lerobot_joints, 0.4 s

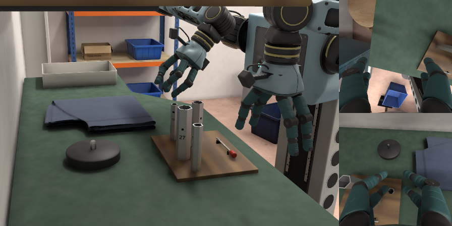R joints 115 25 -98 119 -109 91 14, 472 -45 158, 65 -11 -76, -17 -98 -1, 31, tips 19 -24 131, 19 24 131, -19 24 131, -19 -24 131. L joints 125 59 -113 91 -72 98 -60, 486 334 165, 0 0 -100, 0 -100 0, 112, tips 19 66 131, 19 -66 131, -19 -66 131, -19 66 131. Torso joints 563. Camera 1014 790 436, -52 -79 -33, -84 54 3
{"right_j1.pos": 115.1, "right_j2.pos": 24.7, "right_j3.pos": -97.7, "right_j4.pos": 119.2, "right_j5.pos": -108.7, "right_j6.pos": 90.9, "right_j7.pos": 14.4, "right_grip.pos": 28, "right_thumb_x.pos": 18.6, "right_thumb_y.pos": -23.5, "right_thumb_z.pos": 131.0, "right_index_x.pos": 18.6, "right_index_y.pos": 23.5, "right_index_z.pos": 131.3, "right_middle_x.pos": -18.6, "right_middle_y.pos": 23.5, "right_middle_z.pos": 131.3, "right_ring_x.pos": -18.6, "right_ring_y.pos": -23.5, "right_ring_z.pos": 131.3, "left_j1.pos": 125.3, "left_j2.pos": 59.1, "left_j3.pos": -112.7, "left_j4.pos": 90.9, "left_j5.pos": -72.3, "left_j6.pos": 98.0, "left_j7.pos": -60.5, "left_grip.pos": 100, "left_thumb_x.pos": 18.6, "left_thumb_y.pos": 66.1, "left_thumb_z.pos": 131.0, "left_index_x.pos": 18.6, "left_index_y.pos": -66.1, "left_index_z.pos": 131.0, "left_middle_x.pos": -18.6, "left_middle_y.pos": -66.1, "left_middle_z.pos": 131.0, "left_ring_x.pos": -18.6, "left_ring_y.pos": 66.1, "left_ring_z.pos": 131.0, "t1.pos": 562.6}

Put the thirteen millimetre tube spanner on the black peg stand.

{"right_j1.pos": 114.8, "right_j2.pos": 31.5, "right_j3.pos": -98.5, "right_j4.pos": 130.9, "right_j5.pos": -118.0, "right_j6.pos": 81.8, "right_j7.pos": 6.6, "right_grip.pos": 27, "right_thumb_x.pos": 18.6, "right_thumb_y.pos": -22.9, "right_thumb_z.pos": 131.1, "right_index_x.pos": 18.6, "right_index_y.pos": 23.3, "right_index_z.pos": 131.4, "right_middle_x.pos": -18.6, "right_middle_y.pos": 23.3, "right_middle_z.pos": 131.4, "right_ring_x.pos": -18.6, "right_ring_y.pos": -23.3, "right_ring_z.pos": 131.4, "left_j1.pos": 125.3, "left_j2.pos": 59.1, "left_j3.pos": -112.7, "left_j4.pos": 90.9, "left_j5.pos": -72.4, "left_j6.pos": 97.9, "left_j7.pos": -60.5, "left_grip.pos": 100, "left_thumb_x.pos": 18.6, "left_thumb_y.pos": 66.1, "left_thumb_z.pos": 131.0, "left_index_x.pos": 18.6, "left_index_y.pos": -66.1, "left_index_z.pos": 131.0, "left_middle_x.pos": -18.6, "left_middle_y.pos": -66.1, "left_middle_z.pos": 131.0, "left_ring_x.pos": -18.6, "left_ring_y.pos": 66.1, "left_ring_z.pos": 131.0, "t1.pos": 562.6}
